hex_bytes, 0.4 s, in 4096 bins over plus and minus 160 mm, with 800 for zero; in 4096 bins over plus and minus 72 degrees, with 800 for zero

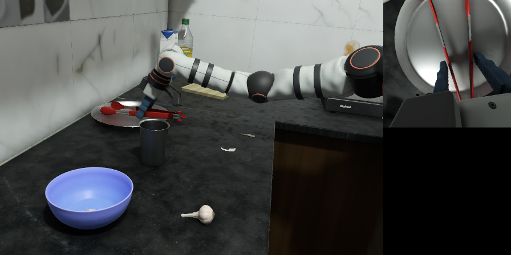R -132 366 1029, -42 90 10, 23 0 97, 55. Camera 1215, 3 36 93, 100 -8 0

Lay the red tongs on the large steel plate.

8107907C5800800800537
